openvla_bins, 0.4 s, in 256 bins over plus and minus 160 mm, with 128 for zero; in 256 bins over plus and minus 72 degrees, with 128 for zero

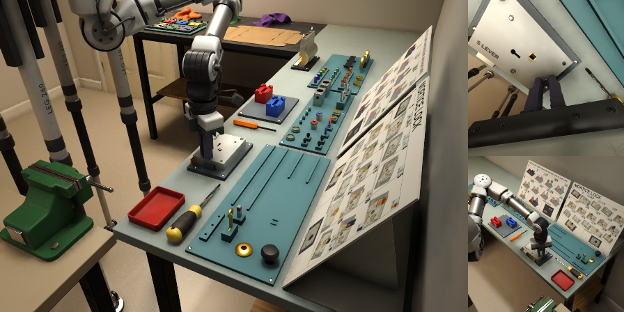R -70 -9 884, 1 83 56, 52 47 -71, 13. Camera 529, -2 -83 -56

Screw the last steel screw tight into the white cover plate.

128 128 128 128 129 129 0
